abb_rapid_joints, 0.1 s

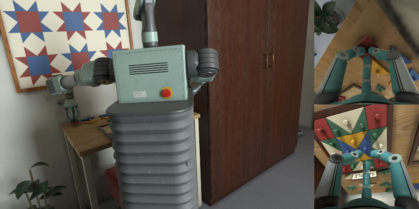R joints 61 -7 -48 73 152 161 76, 525 58 99, 0 0 -100, 0 100 0, 22, tips 0 -19 146, 16 9 146, -16 9 146. L joints 58 71 -61 57 -129 99 -21, 434 657 43, 0 0 -100, 91 42 0, 8, tips 0 13 146, 10 -6 146, -10 -6 145. Torso joints 323. Base. Camera -844 -152 462, 95 17 -26, 15 -99 -9
T_ROB_R: MoveAbsJ [60.7,-7.2,-48.3,73.3,151.9,161.0,75.5], vmax, fine, tool0;
T_ROB_R: g_MoveTo 21.8;
T_ROB_R: Set_thumb [0.0,-19.0,146.3];
T_ROB_R: Set_index [16.4,9.4,146.1];
T_ROB_R: Set_middle [-16.4,9.4,146.1];
T_ROB_L: MoveAbsJ [57.6,70.5,-60.9,57.4,-128.5,99.4,-21.1], vmax, fine, tool0;
T_ROB_L: g_MoveTo 7.9;
T_ROB_L: Set_thumb [0.0,12.9,145.7];
T_ROB_L: Set_index [9.9,-5.7,146.0];
T_ROB_L: Set_middle [-9.9,-5.7,145.5];
Set_torso [323.5];
Set_base [0.0,0.0,0.0];

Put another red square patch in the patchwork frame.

T_ROB_R: MoveAbsJ [60.7,-7.1,-48.3,73.3,151.9,161.0,75.5], vmax, fine, tool0;
T_ROB_R: g_MoveTo 22.0;
T_ROB_R: Set_thumb [0.0,-18.8,146.3];
T_ROB_R: Set_index [16.7,9.5,146.2];
T_ROB_R: Set_middle [-16.7,9.5,146.2];
T_ROB_L: MoveAbsJ [57.4,75.3,-60.6,70.9,-128.9,102.7,-12.9], vmax, fine, tool0;
T_ROB_L: g_MoveTo 0.0;
T_ROB_L: Set_thumb [0.0,5.9,142.1];
T_ROB_L: Set_index [0.7,-0.1,140.4];
T_ROB_L: Set_middle [-0.8,-0.3,139.9];
Set_base [0.0,-0.1,0.0];
